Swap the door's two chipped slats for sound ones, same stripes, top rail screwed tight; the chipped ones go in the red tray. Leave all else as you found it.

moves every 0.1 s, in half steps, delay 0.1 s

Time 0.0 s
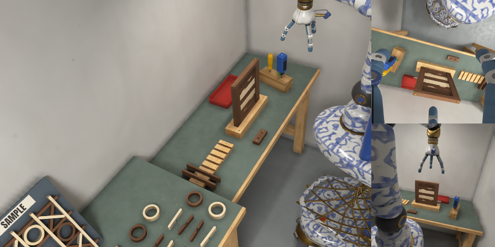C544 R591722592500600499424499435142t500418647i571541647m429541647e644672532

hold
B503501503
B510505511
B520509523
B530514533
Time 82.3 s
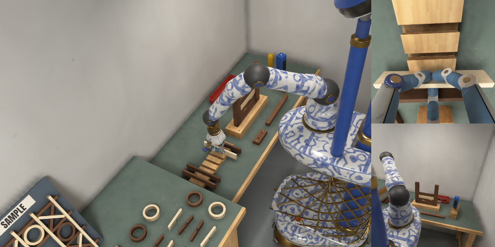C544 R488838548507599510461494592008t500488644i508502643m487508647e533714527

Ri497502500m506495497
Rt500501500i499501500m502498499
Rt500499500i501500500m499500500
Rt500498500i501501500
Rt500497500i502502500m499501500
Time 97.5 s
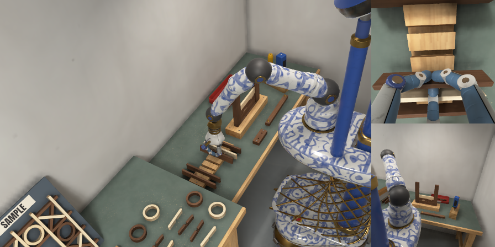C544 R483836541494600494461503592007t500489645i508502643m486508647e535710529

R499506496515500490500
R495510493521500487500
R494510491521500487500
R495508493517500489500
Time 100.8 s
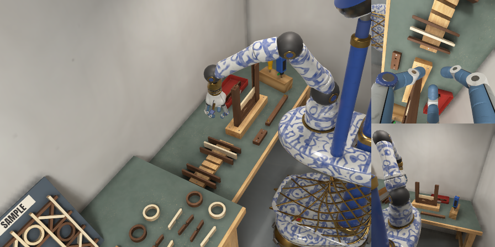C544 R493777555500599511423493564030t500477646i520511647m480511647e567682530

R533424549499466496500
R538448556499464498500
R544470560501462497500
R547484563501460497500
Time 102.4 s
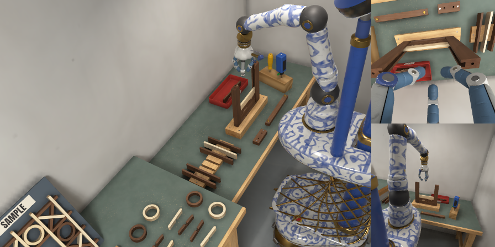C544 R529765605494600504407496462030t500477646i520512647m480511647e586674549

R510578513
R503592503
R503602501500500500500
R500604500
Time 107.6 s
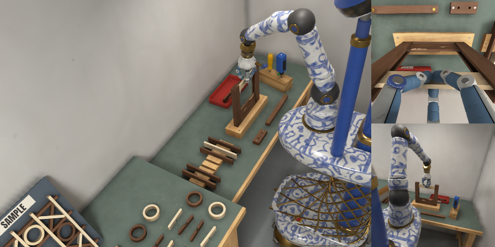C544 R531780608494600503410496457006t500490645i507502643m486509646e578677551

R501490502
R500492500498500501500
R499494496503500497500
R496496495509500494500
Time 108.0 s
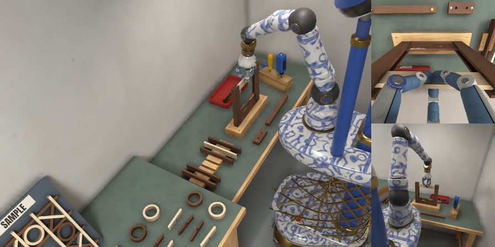C544 R531779608493600502410494457006t500490645i507502643m486509646e579676551

R499494496509500494500
R499490498505500496500
R500486500
R501482502498498501500
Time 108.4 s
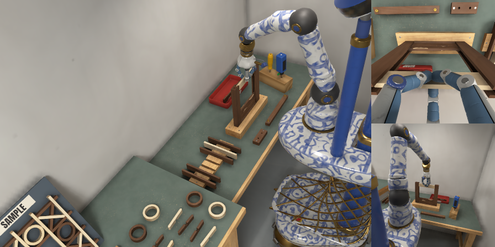C544 R531777608496600507410499457006t500490645i507501643m486508646e580676549

R501470502
R501456502497500503500
R500444500
R499442498498502501500
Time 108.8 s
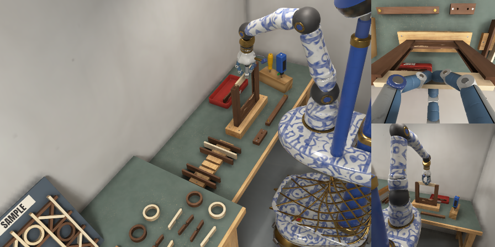C544 R531769608494600505410497457006t500490645i507501643m486508646e584675549

R491452489497506499500
R481470475497514499500
R469484461496524500500
R462492448496530500500
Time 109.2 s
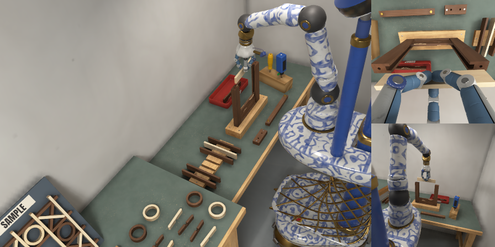C544 R527761603495600503406496466006t500490645i507501643m486509646e586674548

R457496442496534500500
R452496435494538500500
R452494435494538500500e482504481
R452494435494538500500
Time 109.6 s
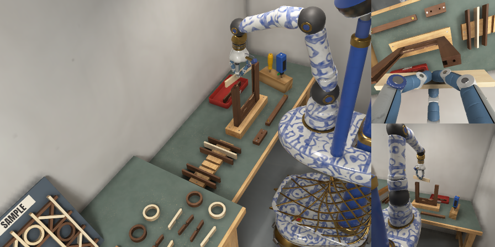C544 R519761592496600501401496488006t500490645i507501643m486509646e584674545

R452494433494540500500i494500497m510492495
R452494435494540500500
R452494435494538500500
R454494434494538500500
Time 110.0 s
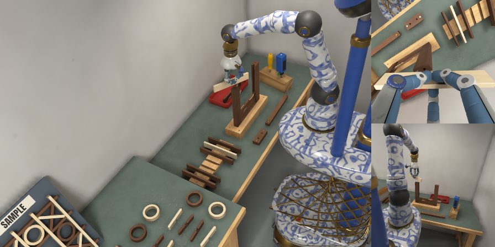C544 R509759578497600499401497516006t500490645i507501643m486508646e579676541

R452498435494538500500
R453506437494538500500
R455524436494538500500
R457546436494538500500
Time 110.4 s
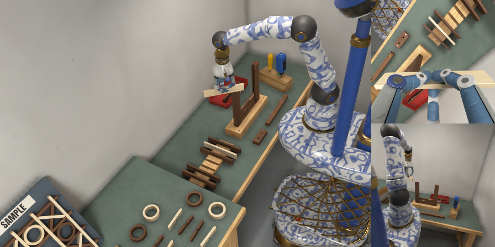C544 R498761563496600495411499546006t500490645i507501643m486508646e573678537

R460568445494534500500e455522469
R465586451494530500500
R469594456494528502500
R472598457496528501500
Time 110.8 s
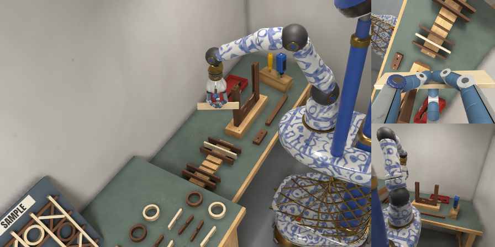C544 R490778551496600492424502565006t500490645i507501643m486508646e563683531

R472598457496526501500
R470600458496526500500
R471600460496526501500
R471600460496528501500
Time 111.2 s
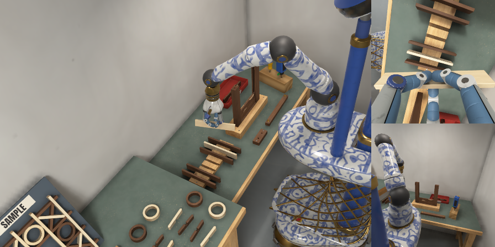C544 R484798542495599490439504579006t500490645i507501643m486508646e552692526

R472600457496526501500e448556472
R474598461496524501500e450558473
R479596470496520501500e454558482
R485590480496514501500
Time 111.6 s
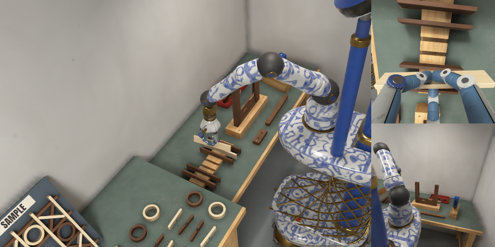C544 R479817535493599489452506588006t500490645i507501643m486508646e541704521

R492570490
R497548499501502502500
R501524502
hold
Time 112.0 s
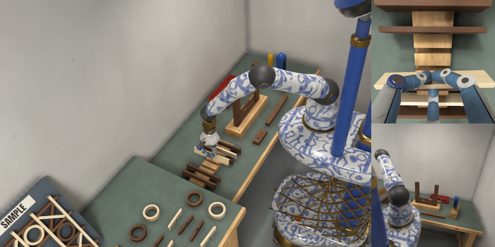C544 R477830533493599489456507590006t500490645i507501643m486508646e536711521

R500500500
hold
R500500500
R499506498501504497500
R498516494502506495500i494501498m511492494
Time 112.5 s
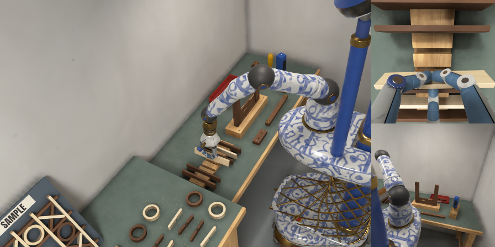C544 R477831533493599489457507590006t500490645i507501643m486508646e536712520

R495520493501506493500
R498518494502506495500
R499514498501504497500
R500512500
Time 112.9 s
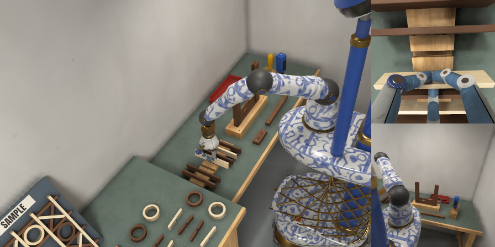C544 R477835532496600491461507592006t500490645i507502644m486508646e534716518

R501506504
R504502505
R504502505504500499500
R501502504509500494500
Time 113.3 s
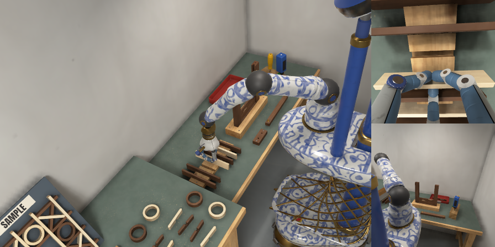C544 R477836532496600491461507592006t500490645i507502644m486508646e534716518

R497506497515500490500
R495508493520500485500
R494510491521500487500
R494510491517500489500
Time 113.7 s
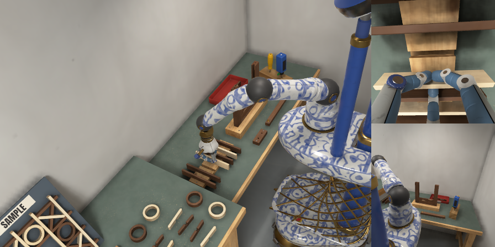C544 R477838532505600504461498592006t500490645i507501644m486508646e533724510

hold
R499502498504500499500
hold
hold
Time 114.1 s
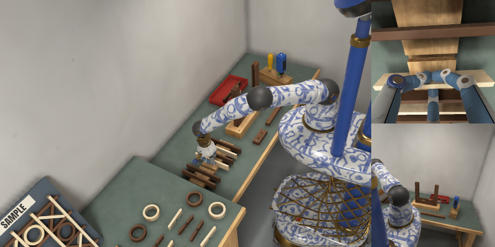C544 R476839531508599508461496592006t500490645i507502644m486508646e533727508

Rt500504498i495501498m508494495
Rt500501499i498500499m503498498
Rt500499500i501500500m499500500
Rt500498500i501501500m499500500
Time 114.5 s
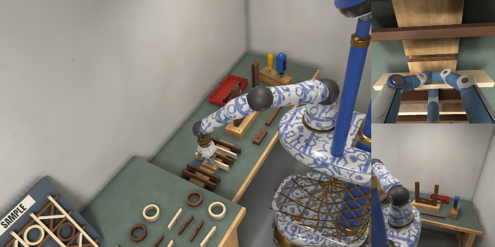C544 R476839531508599508461495592007t500490645i507502644m485509647e533727508

Rt500498500i502501500m499501500
Rt500498500i502502500m498501500
Rt500496500i504503500m497502499
hold
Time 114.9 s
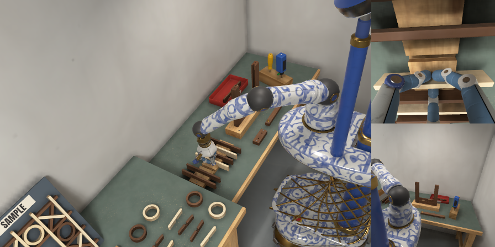C544 R476839531508599508461495592013t500487645i510503644m483510647e533727508

Rt500496501i505504502m499501500
Rt500496501i505504502m501499500
R501496502t500496501i504504502
R501478502t500497501i503503501m501499500
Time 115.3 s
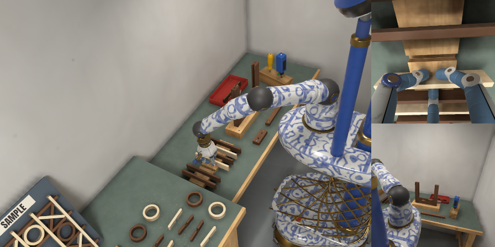C544 R476839531508599508461495592020t500483646i514507645m482511646e533726508

R501458502t500496500i504504501m498501500
R503432501500498500500t500496501i504503501
R504414505500496500500
R513402521499488498500e533438508
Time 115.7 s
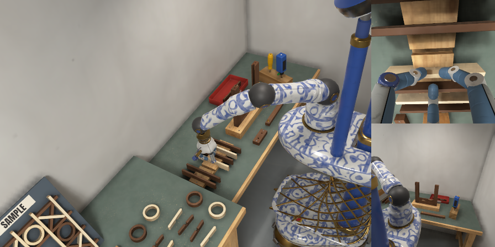C544 R477828531507599508460495592027t500478646i518510646m481511646e537718508

R522404534499480498500
R530402542499474498500
R533402545499472498500
R532402547499472498500
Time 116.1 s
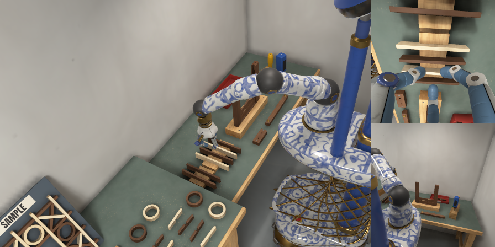C544 R482805540506599508445496583029t500477647i519511646m481511646e546703513

R532402547499472498500
R531404546501474497500
R532402547502474499500e552448528
R531402546500472500500e553452530
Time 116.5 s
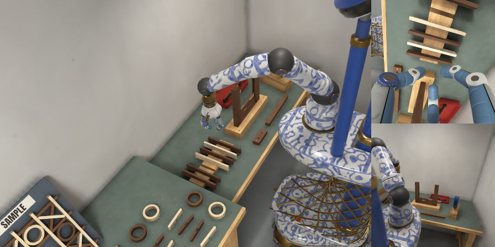C544 R488787548505599509431496573029t500477647i519511646m481511646e557690520

R532404547499470498500
R537410554499468498500
R541422559499466498500
R544444560501464497500
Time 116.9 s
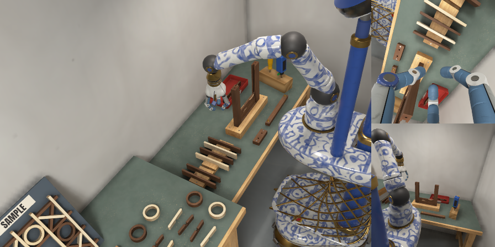C544 R495768559502600509417497556029t500477647i519511646m481511646e569681529

R545466564501462497500
R545484564499462498500
R548492565500462500500
R548498565500462500500
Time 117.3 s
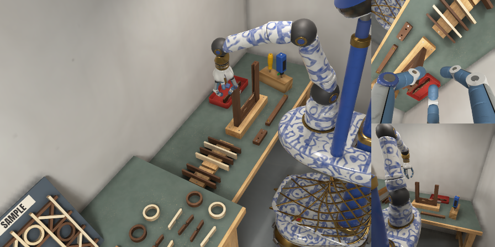C544 R505762572500600509405497531029t500477647i519511646m481511646e578676537

R547500563499462498500
R545500564499460498500
R546500566499460498500
R548500565500462500500
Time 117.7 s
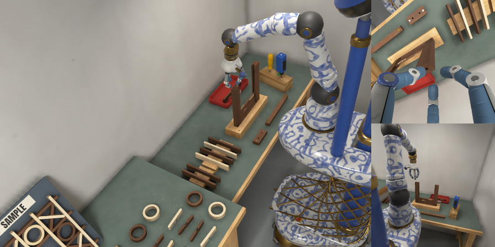C544 R515762585497600507400497502029t500477647i519511646m481511646e584674542

R548500565500462500500
R548500565500462500500
R547504563499462498500
R543518558499464498500
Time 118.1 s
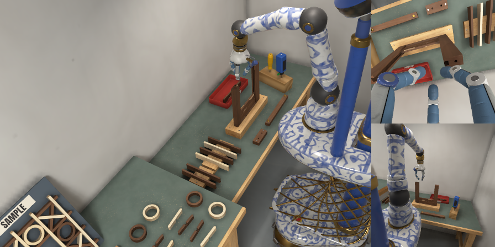C544 R526762601495600505404496472029t500477647i519511646m481511646e586674546

R535538549499470498500e475506508
R524560533500480500500e464510506
R510576515502490499500
R504592505502496499500
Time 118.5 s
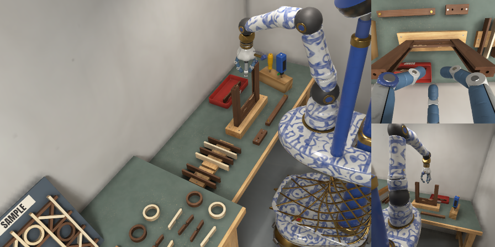C544 R531771608494600504410496457029t500477647i519511646m481511646e579676548

R501602502
R500610500
R502610499
R502604499e438536529
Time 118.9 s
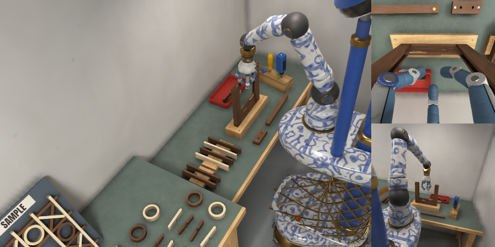C544 R531796608495600504410497456029t500477647i519511646m481511646e567682552

R500592500e445536529
R499572498e461530526
R502550499e477522522
R502524499
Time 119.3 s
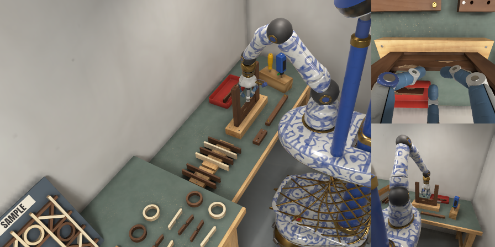C544 R531811608495600504410497457029t500477647i519511646m481511646e558688558

hold
hold
hold
hold
R498516501
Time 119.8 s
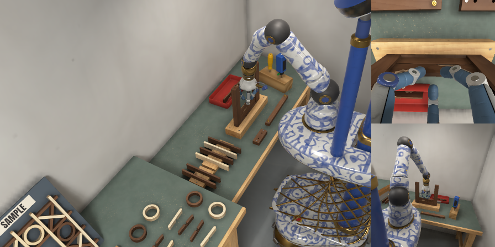C544 R531813608494600504410497457029t500477647i519511646m481511646e557688558

R496534501t500502499i499500500m501499500
R498538501t500504499i496498499m504498499
R500532500t500502500i499500500m501499500
R500518500t500503499i497498499m503498499
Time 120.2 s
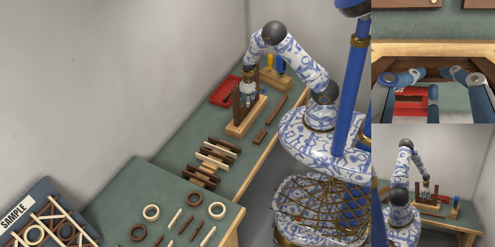C544 R530819608494600504410497457025t500480646i518510646m482510646e554692562

Rt500499501i501500501m499500501
Rt500499500
Rt500502501i499499501m501500501
Rt500505500i496498500m504498500
Ri495497500
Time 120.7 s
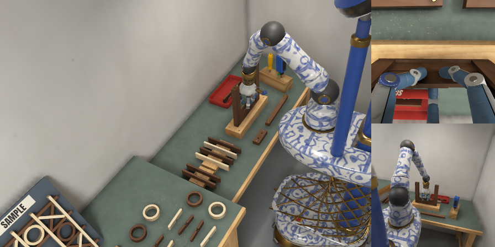C544 R530821608494600504410497457024t500481647i517510647m482510647e554692562

Rt500506500i495497500m505497500
Ri495498500m504497500
Rt500501499i498499499m502499499
Rt500503497i494497496m505497496
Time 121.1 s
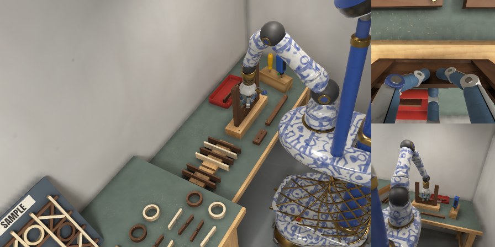C544 R530821608494600504410497457014t500486647i513507647m486508647e554692562

Rt500507496i491495494m510494494
Ri490495494
Rt500507497m510494495
hold
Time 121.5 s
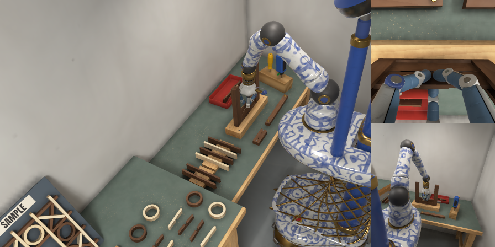C544 R530821608494600504410497457008t500488645i508502643m486508646e554692562

hold
R500480500
R500460500
R502448499
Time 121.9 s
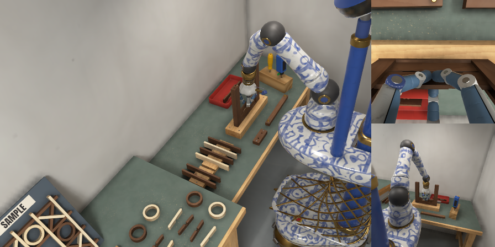C544 R530817608494600504410497457007t500489645i508502643m486508646e555690560

R502444499
R500440500
R500440500e526478472
R500440500
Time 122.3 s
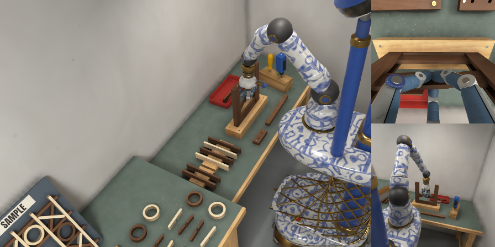C544 R531805608494600504410496457007t500489645i507502643m486508646e562685555

R500440500
R500440500
R500440500
R498442501
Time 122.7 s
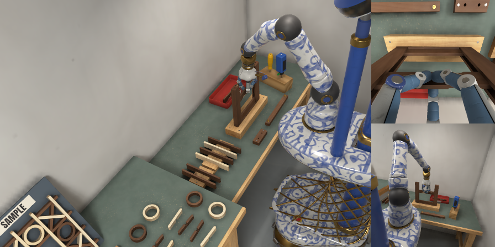C544 R531794608494600504410497457006t500490645i507501643m486508646e569680551

R500442500
R500448500
R500458500
R501478502
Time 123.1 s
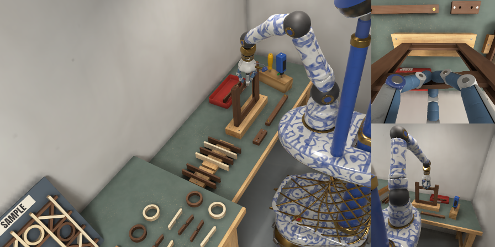C544 R531783608494600504410497457006t500490645i507501643m486508647e575677549

R500492500
hold
hold
R499496498503500497500
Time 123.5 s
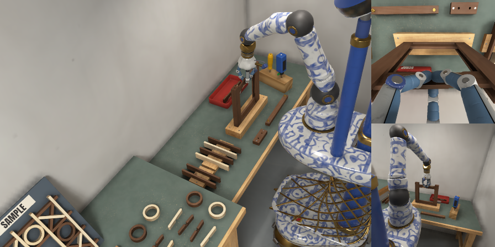C544 R531781608494600504410497457006t500490645i507501643m486508647e576677549

R497494499509500494500
R497492499
R500492500
R503492503494500502500
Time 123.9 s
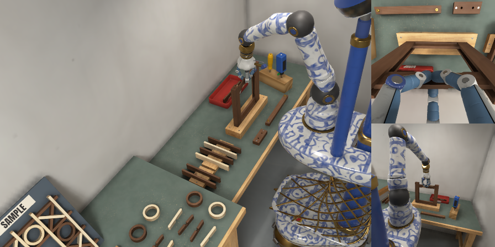C544 R531780608497600508410501457006t500490645i507501643m486508647e576677547

R503494503491500506500
R501494504490500508500
R501492502491500506500
R500488500496500501500
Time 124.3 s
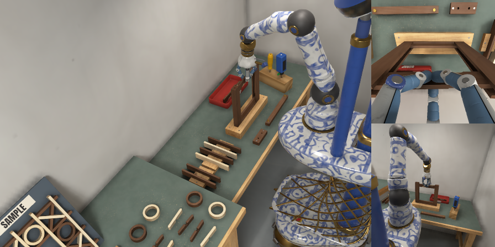C544 R531778608493600502410494457006t500490644i507501643m486508647e577677549

R499482498502500499500
R499470498504500499500
R500458500
R498448501
